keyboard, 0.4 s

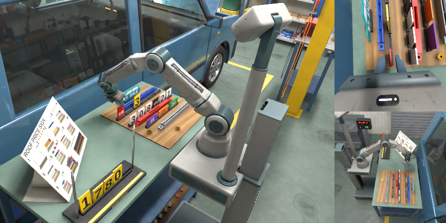R -188 943 1427, 27 87 42, 84 0 -54, 28. Base. Camera 1905, 5 56 82, 100 -9 0

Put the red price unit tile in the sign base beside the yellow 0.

> f27
